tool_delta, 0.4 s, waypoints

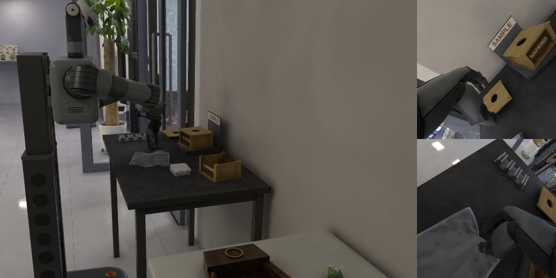R -274 595 1992, 16 91 -39, -32 42 85, 23, tips 16 27 123, 25 66 125, 6 67 124, -14 67 121. L -287 476 2252, 19 95 26, -93 25 -25, 66, tips 16 -5 123, 27 -88 125, 6 -88 124, -16 -88 121. Base. Camera 1460, 1 26 96, 100 -2 0

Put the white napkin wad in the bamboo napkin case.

R499472446480504514544t500476500i503524500m500524500r498521501 L500500500500500500501t500500500i500500500m500500500r500500500 B500500500
